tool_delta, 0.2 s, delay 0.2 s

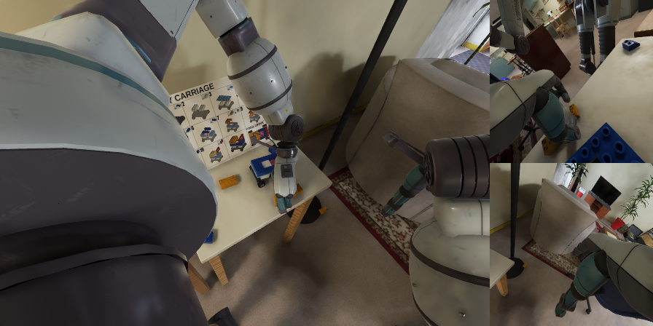R 380 454 246, 0 100 0, 85 0 52, 119, tips 21 -14 152, 30 130 154, 6 130 155. L 117 683 351, 1 100 -5, -9 5 99, 22, tips 24 -29 133, 25 -87 135, 9 -55 93. Base. Head 58 53. Camera 1455, 0 80 60, 100 0 0

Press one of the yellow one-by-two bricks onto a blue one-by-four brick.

R500500500i500500500m500500500 L501501508t500500500i500500500m500500500 B500500500
